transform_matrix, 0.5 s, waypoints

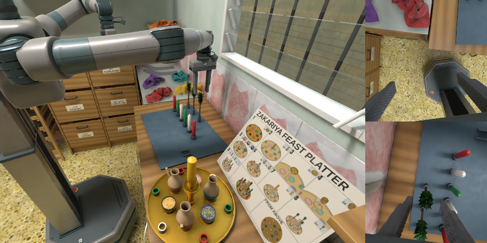R 747 -221 213, 0 0 -100, -99 16 0, 58. L 415 197 325, 0 0 -100, 0 -100 0, 128. Base. Camera 204 -938 633, 42 70 -57, 86 -51 0
right matrix: -0.162 -0.987 0.000 0.747 -0.987 0.162 0.004 -0.221 -0.004 0.001 -1.000 0.213; gripper: 0.058
left matrix: 1.000 0.001 -0.001 0.415 0.001 -1.000 0.000 0.197 -0.001 0.000 -1.000 0.325; gripper: 0.128
base: 0.000 0.000 0.000

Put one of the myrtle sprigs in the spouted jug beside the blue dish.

right matrix: -0.162 -0.987 0.000 0.748 -0.987 0.162 0.003 -0.222 -0.003 0.001 -1.000 0.157
left matrix: 1.000 0.001 -0.002 0.415 0.001 -1.000 0.000 0.197 -0.002 0.000 -1.000 0.325
